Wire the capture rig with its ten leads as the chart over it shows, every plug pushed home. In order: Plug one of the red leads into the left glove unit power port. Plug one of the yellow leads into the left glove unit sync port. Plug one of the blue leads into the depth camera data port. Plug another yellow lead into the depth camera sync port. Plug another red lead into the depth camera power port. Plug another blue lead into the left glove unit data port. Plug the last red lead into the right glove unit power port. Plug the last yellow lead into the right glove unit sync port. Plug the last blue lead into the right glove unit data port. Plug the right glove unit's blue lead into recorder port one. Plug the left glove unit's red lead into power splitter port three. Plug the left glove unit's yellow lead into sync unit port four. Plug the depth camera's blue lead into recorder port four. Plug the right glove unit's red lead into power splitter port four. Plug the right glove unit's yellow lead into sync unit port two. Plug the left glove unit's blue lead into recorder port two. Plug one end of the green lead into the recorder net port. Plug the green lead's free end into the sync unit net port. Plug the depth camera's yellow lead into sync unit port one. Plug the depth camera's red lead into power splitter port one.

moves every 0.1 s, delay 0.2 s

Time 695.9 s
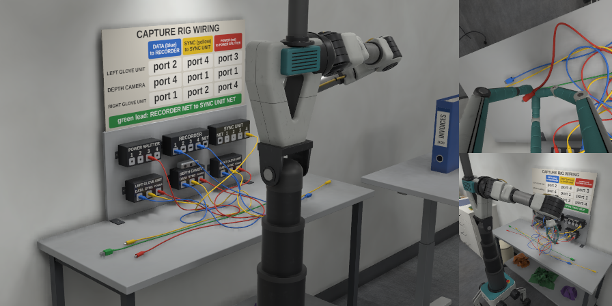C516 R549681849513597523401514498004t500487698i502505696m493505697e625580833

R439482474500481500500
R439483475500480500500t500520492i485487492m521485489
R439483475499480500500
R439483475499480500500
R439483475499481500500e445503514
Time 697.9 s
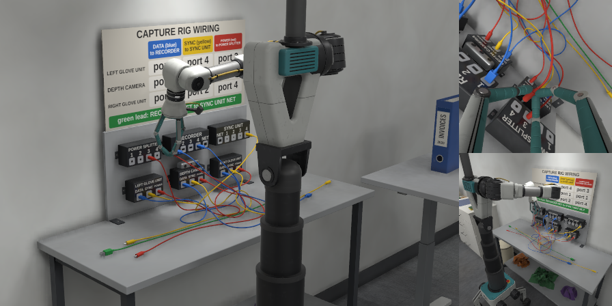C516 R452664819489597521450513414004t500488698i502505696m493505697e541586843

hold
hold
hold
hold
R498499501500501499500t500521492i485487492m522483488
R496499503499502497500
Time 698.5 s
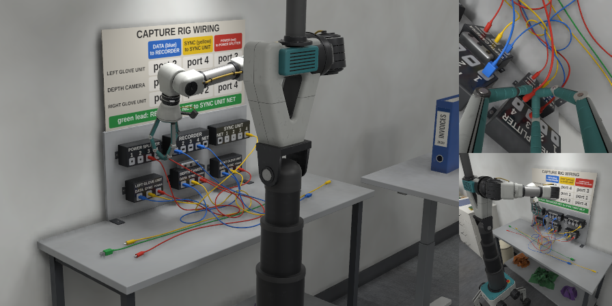C516 R449667821488597521451513414005t500488698i502505696m493505697e541586843

R495498504
R495498503
R496498502
R497499502
R497499502
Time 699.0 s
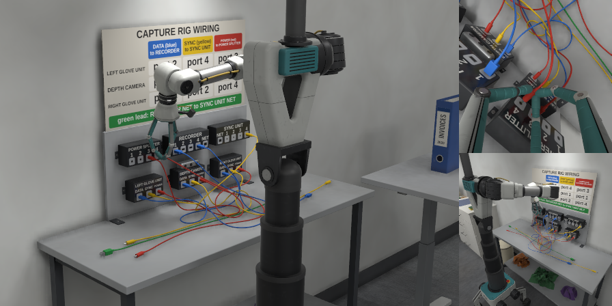C516 R448667822491598520450513414004t500488698i502505696m493505697e538585842

R496499503
R497499502503500503500t500522491i482486491m523482487
R499499500507500507500t500526489i478484488m526480484
R500500499509500509500t500529487i474481484m530478481
R501500499510500510500t500530486i472480483m531477480
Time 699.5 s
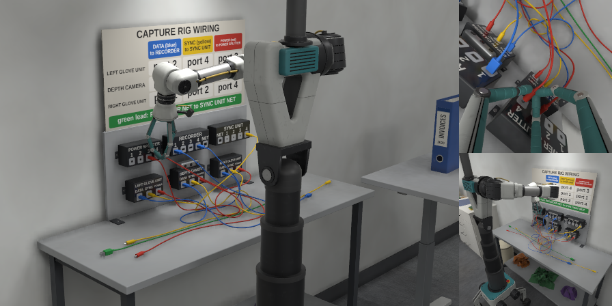C516 R447667823490597522450514415004t500488698i503505696m494505697e539586842

Rm531476480
R499499499504500504500t501529487
hold
hold
hold
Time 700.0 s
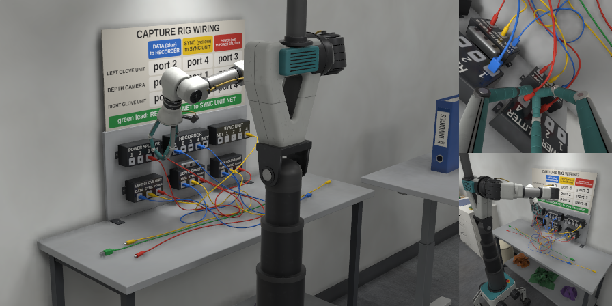C516 R447667823480593531448517416004t500488697i502505696m494505697e541588843

R497498502
R495497504
R494497505
R493496506
R492496507t501529487i473480484
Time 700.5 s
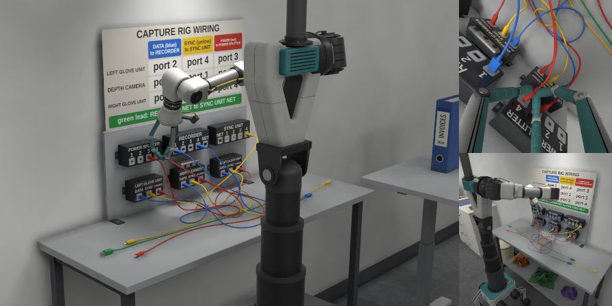C516 R446667824480593531448517416004t500488697i503505696m495505697e541588843

R491496508
R490496508
R490496508t500528488i470479482m531479481
R492497506
hold
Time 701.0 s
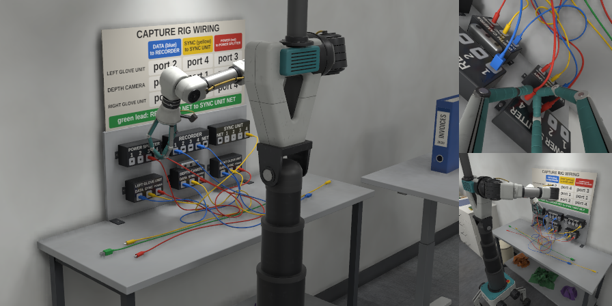C516 R445667825481593530448517416004t500489697i504506696m496506697e540588842

R497498502
R501500498
hold
R501500498
hold
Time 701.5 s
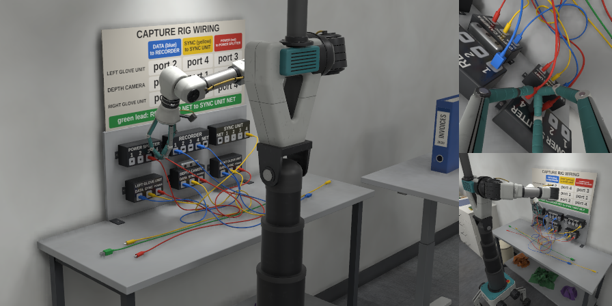C516 R445666825480593531448517416004t500490696i506506697m498506697e541588842

hold
R501500498t500521492i476484487m522483487
Rt500507497i492494496m508494496
R502500497t500499500i501500500m500501500
R502500496t500499500i501500500m499501500
R503499496t500499500i502500500m499501500
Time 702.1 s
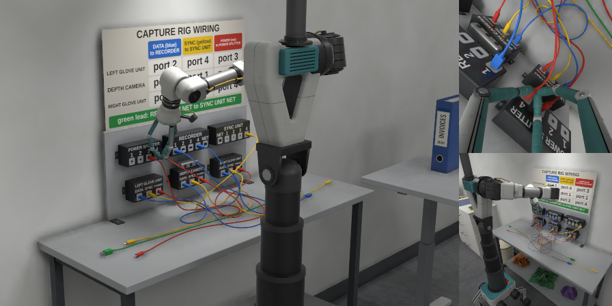C516 R445667825480593531448517416006t500488697i506507697m496507697e541588842

R503497496t500499500i502500500m499501500
R504492495t500495500i507502500m495502500
R504489494t500492501i510503501m491503501
R504490495t500494502i510503502m490502502
Rt500498502i505501502
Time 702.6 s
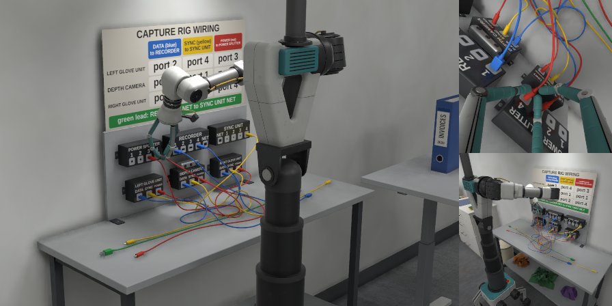C516 R447665823480593531448517416019t500482697i513509697m490510698e542587843

Rm496500501
hold
hold
R507490493t500502500i498499500m501499500
R517483489500501500500t500506498i491495497m509494497
R531481494500502500500t500501500i499499500m501499500e525489509
